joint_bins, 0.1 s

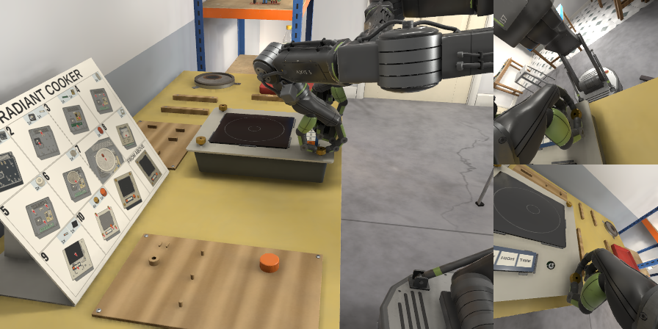R joints 78 30 -97 113 41 -98 112, 465 -108 66, 0 -1 -100, 89 -46 0, 7, tips 18 31 106, 18 62 107, 7 45 63, -10 43 56, -22 42 51. L joints 84 17 -100 59 122 -99 -126, 468 103 67, 0 -1 -100, 97 22 0, 7, tips 18 -31 106, 18 -62 109, 6 -45 63, -10 -43 56, -22 -42 51. Torso joints 352. Base. Camera 462 985 506, 17 -87 -47, -98 -19 0

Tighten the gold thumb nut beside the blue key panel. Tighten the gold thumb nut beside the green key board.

128 128 128 128 128 128 128 0 128 128 128 128 128 128 128 128 128 128 128 128 128 128 128 128 128 128 128 128 128 128 0 128 128 128 128 128 128 128 128 128 128 128 128 128 128 128 128 128 128 128
